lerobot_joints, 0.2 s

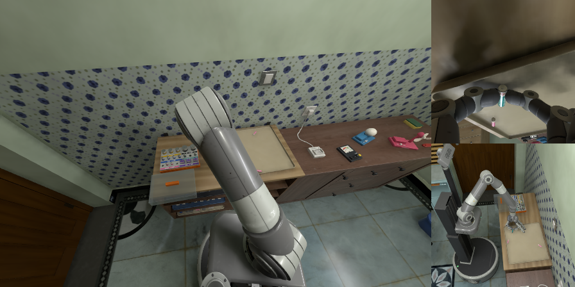R joints -50 41 -28 120 -22 37 37, 488 77 864, 7 -44 -90, 99 -11 12, 7, tips 0 -17 158, 30 117 163, 0 13 160, -30 119 162. Torso joints 788. Base. Camera 16 162 1652, 62 4 -78, 7 -100 0
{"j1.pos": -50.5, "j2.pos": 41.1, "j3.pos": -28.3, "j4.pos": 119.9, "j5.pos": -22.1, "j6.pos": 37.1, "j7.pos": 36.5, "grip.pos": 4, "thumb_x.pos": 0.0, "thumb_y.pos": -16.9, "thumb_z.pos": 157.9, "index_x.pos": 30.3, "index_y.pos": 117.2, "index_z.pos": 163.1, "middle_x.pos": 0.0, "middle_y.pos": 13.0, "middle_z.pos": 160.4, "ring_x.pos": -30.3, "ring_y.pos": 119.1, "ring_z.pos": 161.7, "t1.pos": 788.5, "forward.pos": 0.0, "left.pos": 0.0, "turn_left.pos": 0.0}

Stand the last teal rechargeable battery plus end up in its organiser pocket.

{"j1.pos": -50.5, "j2.pos": 41.1, "j3.pos": -28.3, "j4.pos": 119.8, "j5.pos": -22.0, "j6.pos": 37.0, "j7.pos": 36.5, "grip.pos": 0, "thumb_x.pos": 0.0, "thumb_y.pos": -14.4, "thumb_z.pos": 157.0, "index_x.pos": 30.3, "index_y.pos": 114.1, "index_z.pos": 165.6, "middle_x.pos": 0.0, "middle_y.pos": 9.6, "middle_z.pos": 158.9, "ring_x.pos": -30.3, "ring_y.pos": 115.3, "ring_z.pos": 164.5, "t1.pos": 788.5, "forward.pos": 0.1, "left.pos": 0.0, "turn_left.pos": 0.0}
